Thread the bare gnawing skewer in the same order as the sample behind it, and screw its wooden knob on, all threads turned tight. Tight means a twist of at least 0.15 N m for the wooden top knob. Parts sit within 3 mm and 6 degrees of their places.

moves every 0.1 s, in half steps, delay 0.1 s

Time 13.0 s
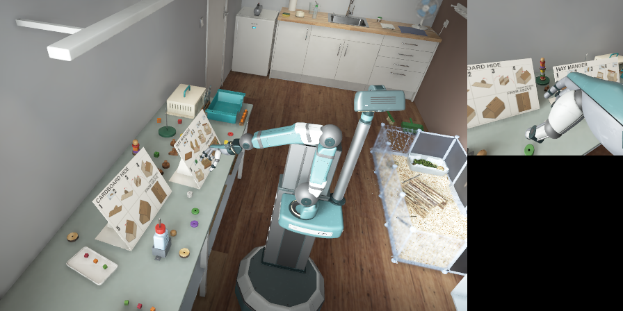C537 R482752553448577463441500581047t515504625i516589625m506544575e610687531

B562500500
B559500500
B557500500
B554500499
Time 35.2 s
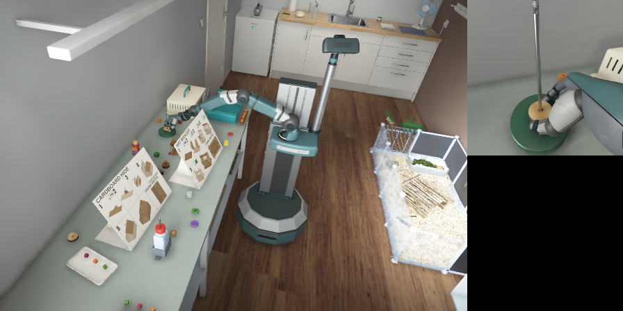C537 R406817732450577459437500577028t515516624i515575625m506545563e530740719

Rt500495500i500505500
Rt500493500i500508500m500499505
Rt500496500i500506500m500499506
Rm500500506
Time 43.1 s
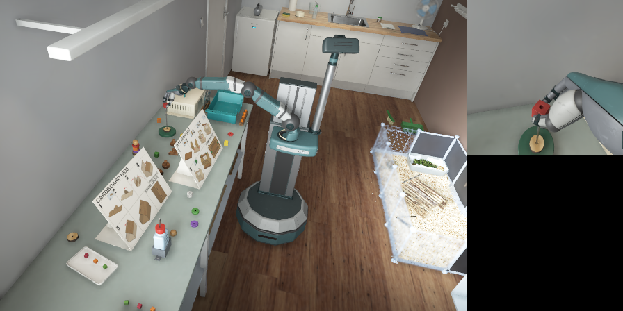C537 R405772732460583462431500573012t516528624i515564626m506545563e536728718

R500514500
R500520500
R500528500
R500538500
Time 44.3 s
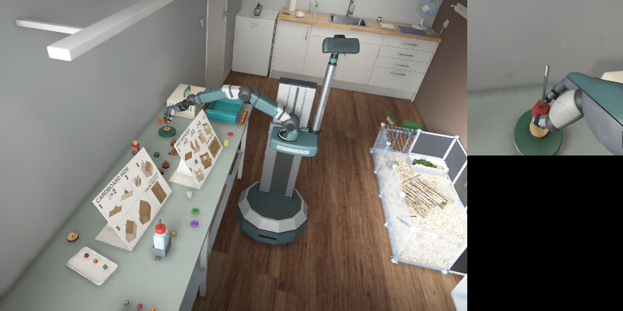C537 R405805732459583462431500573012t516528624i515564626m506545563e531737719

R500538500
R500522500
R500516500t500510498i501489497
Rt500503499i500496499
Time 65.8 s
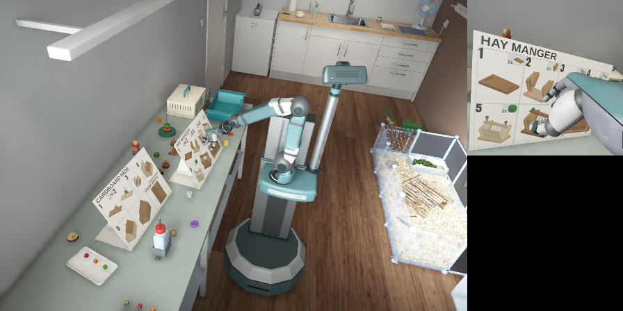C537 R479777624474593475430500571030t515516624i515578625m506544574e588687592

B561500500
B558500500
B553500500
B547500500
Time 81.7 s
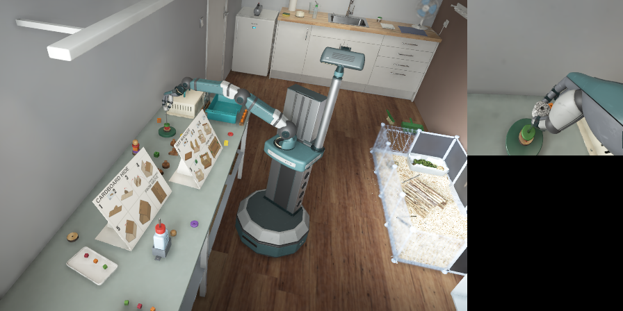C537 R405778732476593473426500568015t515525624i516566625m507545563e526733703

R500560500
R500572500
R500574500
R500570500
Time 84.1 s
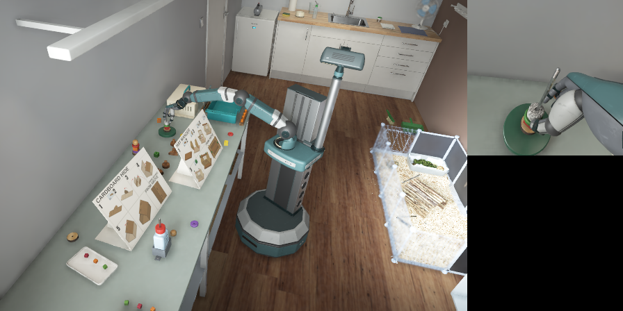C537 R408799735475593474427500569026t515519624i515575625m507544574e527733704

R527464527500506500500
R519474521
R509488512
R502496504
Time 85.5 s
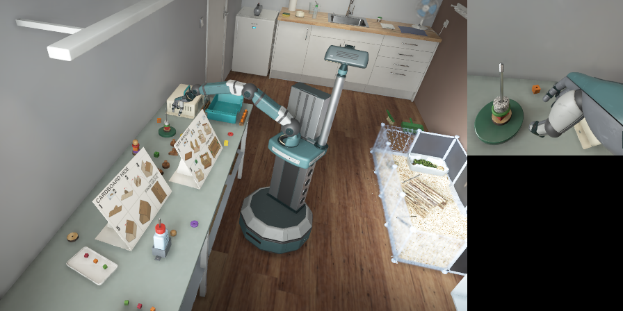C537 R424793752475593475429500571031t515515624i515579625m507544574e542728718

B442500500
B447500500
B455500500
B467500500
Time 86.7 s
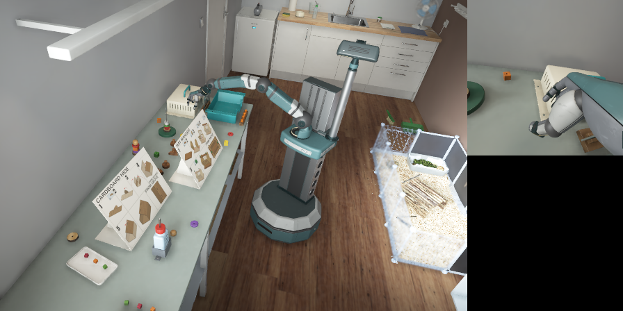C537 R442793773474593475429500571031t515515624i515579625m507544574e560728739

R528504476500498500500
R548506458500496500500
R563510445500496500500
R574512433500494500500
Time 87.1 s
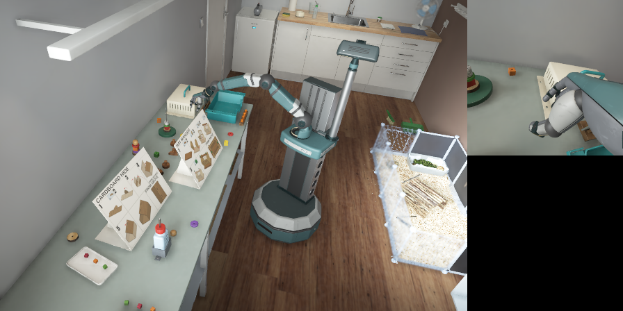C537 R452795765475593474428500569031t515515624i515579625m507544574e567717735

R579514429500494500500
R582516429498494499500
R581516428498494499500
R581516428498492499500
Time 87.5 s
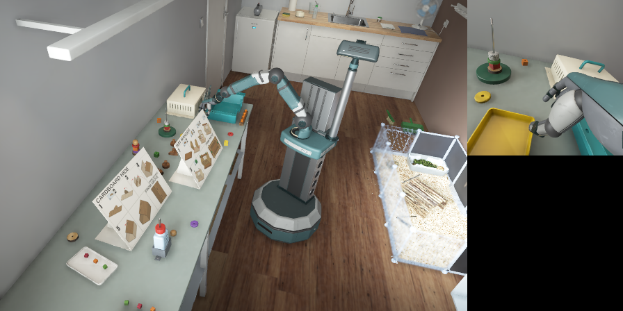C537 R470798750475593473425499566031t515515624i515579625m507544574e579704728

R580514425498492499500
R579514426498492499500
R579514426498492499500
R579514426498490499500
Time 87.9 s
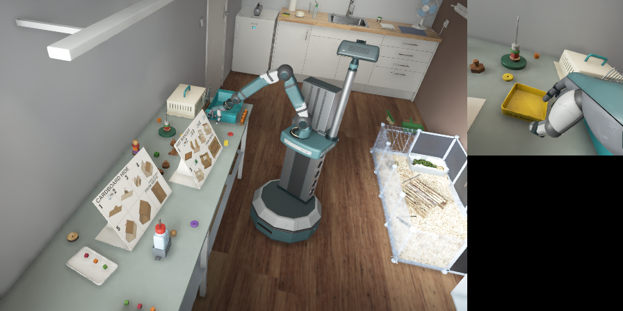C537 R487801734476592470421499561031t515515624i515579625m507544574e590697722

R580514425498488499500
R580512425498488499500
R577512425498488499500
R574514430498486499500
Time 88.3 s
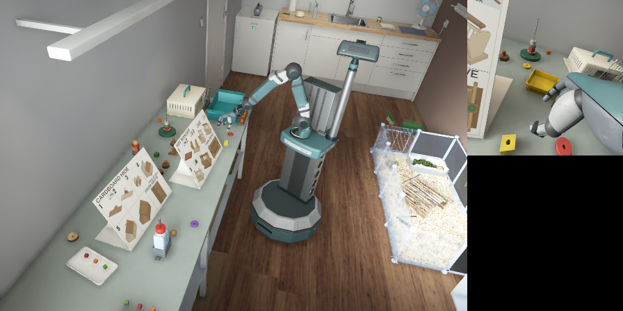C537 R505804719479592468416499554031t515515624i515579625m507544574e601692717

R567518435498486499500
R548522451498490499500
R527522470498494499500
R511516485
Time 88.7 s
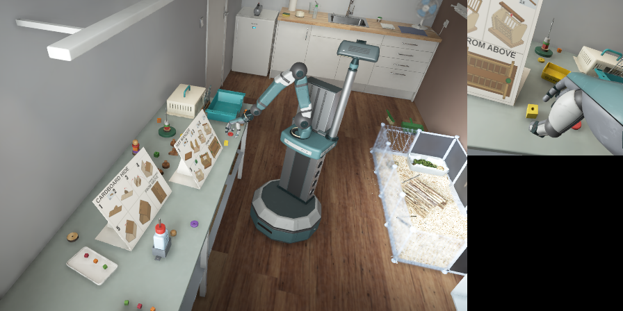C537 R516808709481592466412500547031t515515624i515579625m507544574e605690715

hold
hold
hold
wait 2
R489504502t500501500i500499500
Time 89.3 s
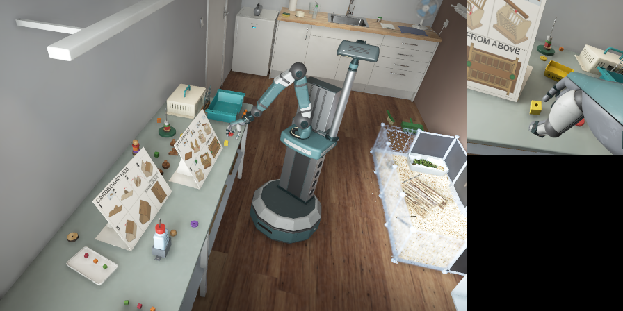C537 R516809708482592465412500547031t515515624i515579625m507544574e605690715

R476512502
R464524501
R460534500
R472538501
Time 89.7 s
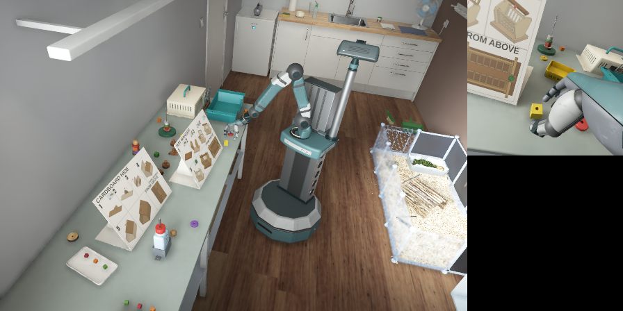C537 R511813708482592465412500547030t515516624i515578625m507544574e596694715

R487538501
R496532502
R499526502
R500516500
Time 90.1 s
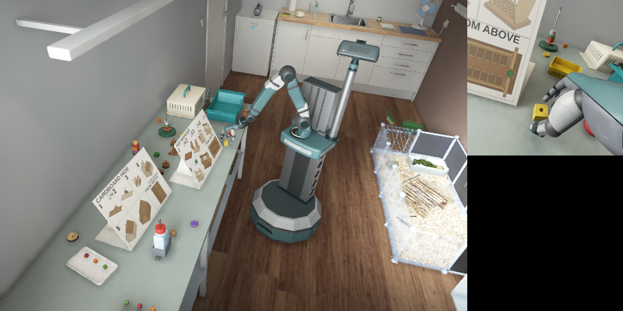C537 R508820708482592465412500547030t515516624i515578625m507544574e588697715

hold
hold
Rt500506500i500494500
Rt500512500i500488500
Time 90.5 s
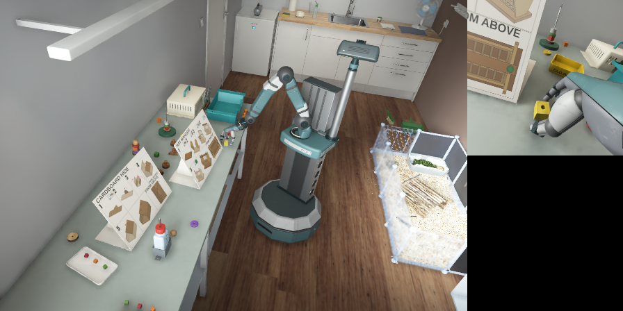C537 R508822708482592465412500547028t515517624i515576625m507544574e588698715

Ri500488500
Rt500510500i500488500
Rt500510500i500495500
Rt500500499i500497499
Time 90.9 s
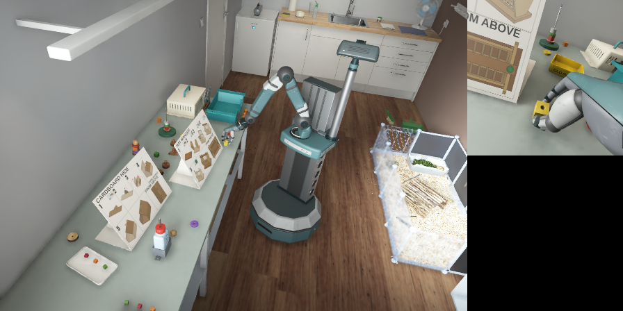C537 R508821708482592465412500547012t515527625i515566626m507544574e588698715

Rt501505498i502493497m500500498
Rt501509497i502487496m500500497
Rt501512497
Rt501513497m500500497
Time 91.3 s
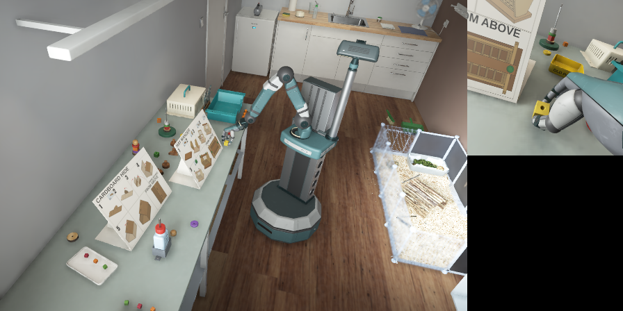C537 R508822708482592465412500547012t515527624i515563625m507544571e588698715

Ri502489497m500500497
Rm500500497
Ri502488497m500500497
R500496500
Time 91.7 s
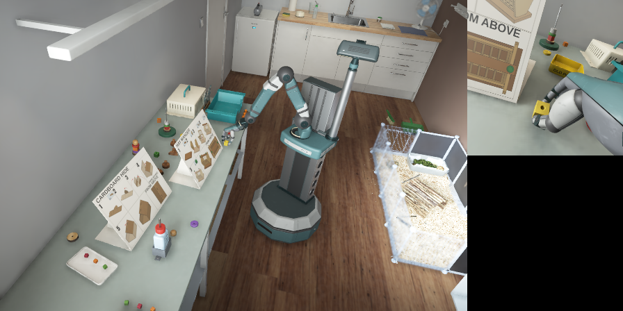C537 R508822708482592465412500547012t515527624i516564625m507544568e588698715

R500484500m500500497
R499470502
R490454510500502500500m500500497
R476442522500504500500
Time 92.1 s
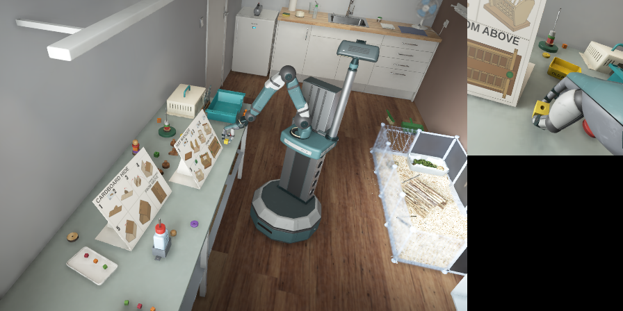C537 R507815709481592466412500548012t515527624i516564625m507544565e593695715

R457440538500508500500
R441444553500512500500
R434450563500512500500
R433452565500512500500
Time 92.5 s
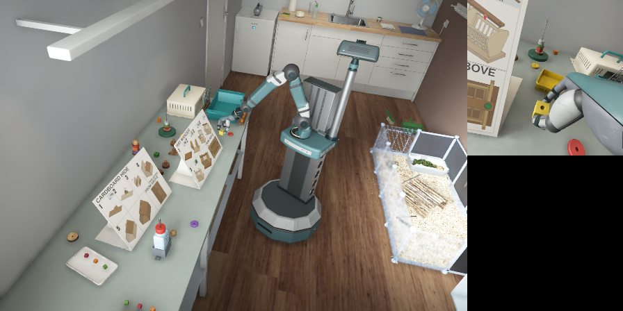C537 R495803719479592467416500554012t515527624i516564625m507544563e595694718

R433454565500512500500
R433452565502510501500
R434454566502510501500
R434452566502510501500
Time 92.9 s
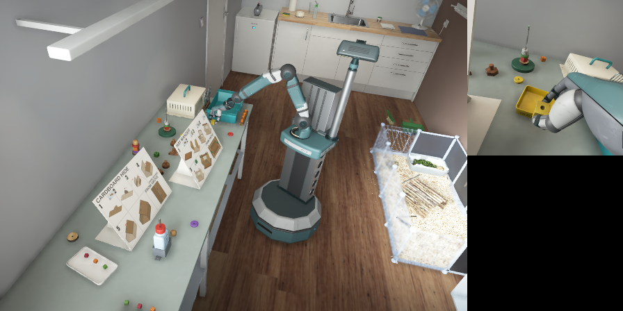C537 R480793733477592469421500561012t515527624i516564625m507544563e590697722

R431452566502510501500
R433454565500510500500
R438458561499508502500
R444460556500508503500
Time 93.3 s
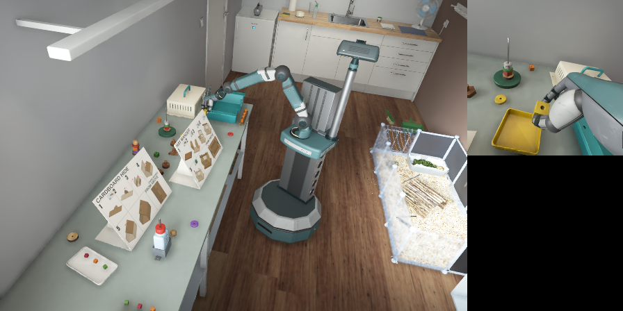C537 R466783747475592470425501566012t515527624i516564625m507544563e582702726

R456468542
R471480529502502501500
R487490515
hold
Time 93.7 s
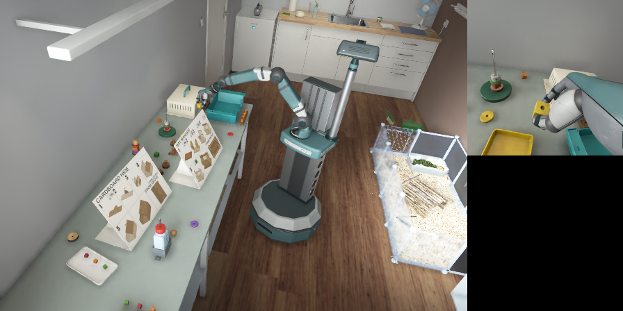C537 R459778753474592471426500568012t515527624i516564625m507544563e578706729

hold
hold
B501500500
B508500500
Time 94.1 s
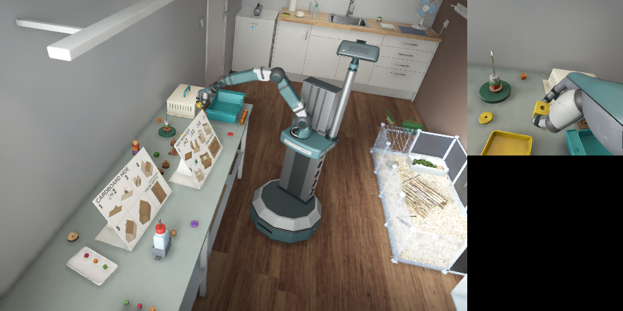C537 R459778753473592472426500568012t515527624i516564625m507544563e578706729

B520500500
B534500500
B546500500
B554500500
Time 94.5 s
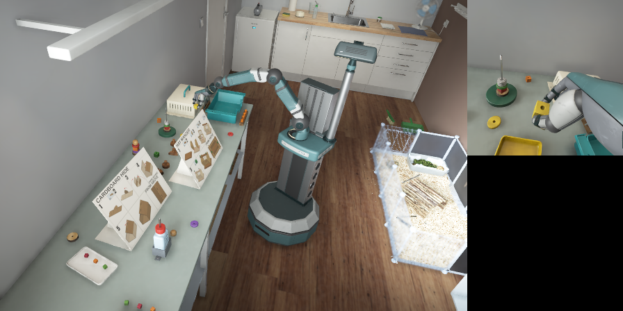C537 R450778743473592472426500568012t515527624i516564625m507544563e569705719

B559500500
B560500500
B557500499
B550500499
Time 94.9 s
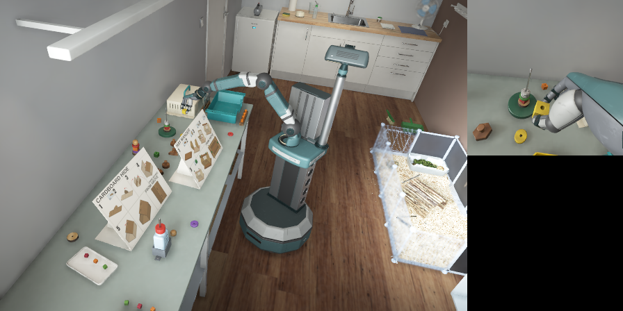C537 R432778724473592472426500568012t515527624i516564625m507544563e552706700

B541500500
B529500500
B515500500
hold
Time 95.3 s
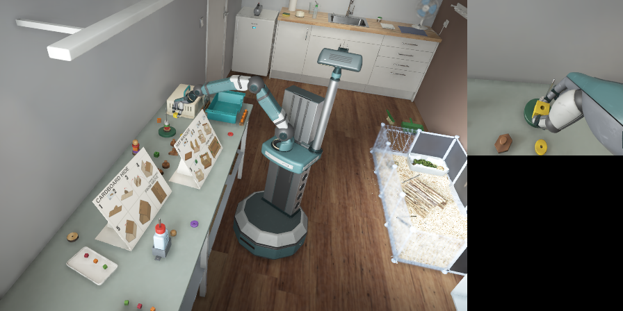C537 R423778714473592472426500568012t515527624i516564625m507544563e543706690

hold
hold
hold
hold
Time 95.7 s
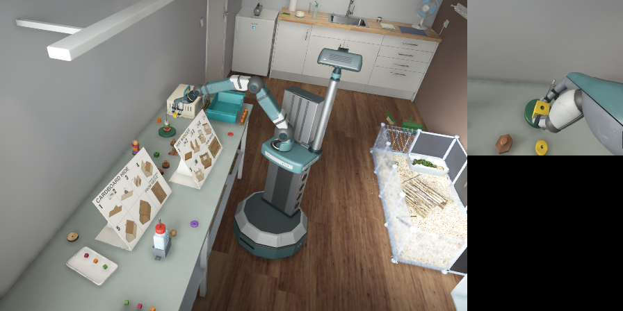C537 R424778715473592472426500568012t515527624i516564625m507544563e543705690

hold
R499492514500502500500
R496482532500504500500
R489470556500508500500
R483462574500510500500
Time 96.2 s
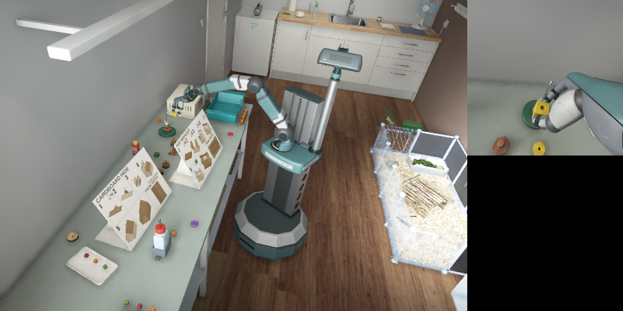C537 R423775719473592472428500569012t515527624i516564625m507544563e542707692

R469462579500510500500
R457466575500510500500
R463486554
R478502533500504500500
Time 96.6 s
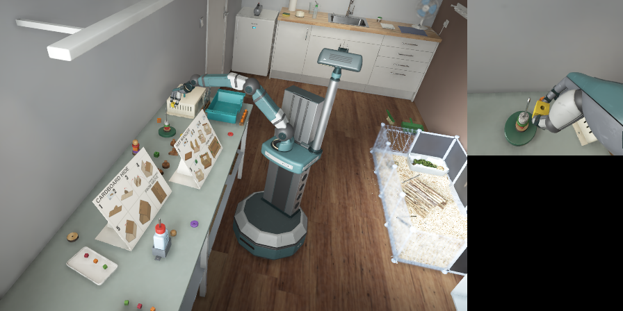C537 R416768735471592474433500574012t515527624i516564625m507544563e534716699

R491502516
hold
hold
R500502500502500501500
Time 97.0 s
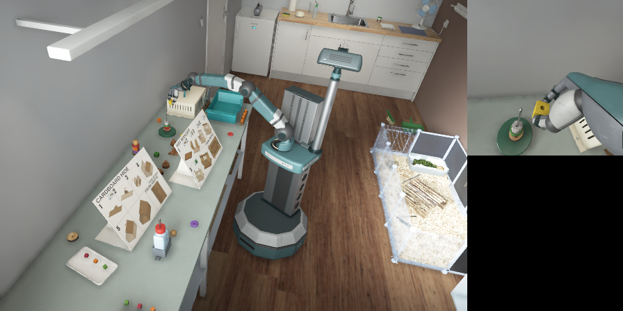C537 R414768738471592474434500575012t515527624i516564625m507544563e533718700

hold
hold
R490500490500498500500
R479500482
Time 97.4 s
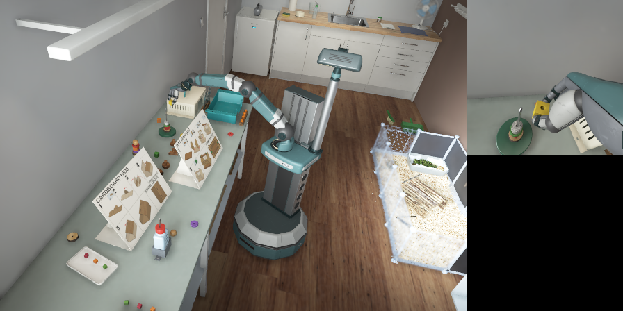C537 R413768738471592475434500575012t515527624i516564625m507544563e532718700

R471504476500496500500
R470506473500494500500
R475508477
R483512485500498500500
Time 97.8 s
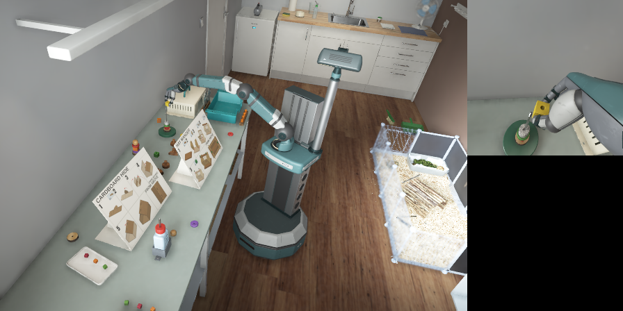C537 R407769733472592474431500573012t515527624i516564625m507544563e528724699

R492512491
R498512496
R498512499
R500512500
